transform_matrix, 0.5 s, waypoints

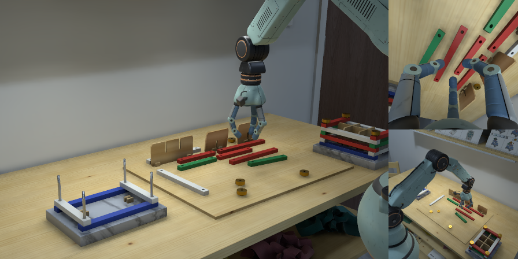R 556 -104 87, -1 1 -100, 100 -8 -1, 40, tips 0 -28 146, 25 14 147, -24 14 146. Base. Camera -398 964 514, 72 -64 -28, -66 -75 1
matrix: 0.082 0.997 -0.007 0.556 0.997 -0.082 0.006 -0.104 0.006 -0.008 -1.000 0.087; gripper: 0.040; thumb: 0.000 -0.028 0.146; index: 0.025 0.014 0.147; middle: -0.024 0.014 0.146
base: 0.000 0.000 0.000

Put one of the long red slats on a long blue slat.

matrix: 0.039 0.999 -0.002 0.558 0.999 -0.039 0.004 -0.122 0.003 -0.002 -1.000 0.043; index: 0.025 0.015 0.147; middle: -0.025 0.014 0.146
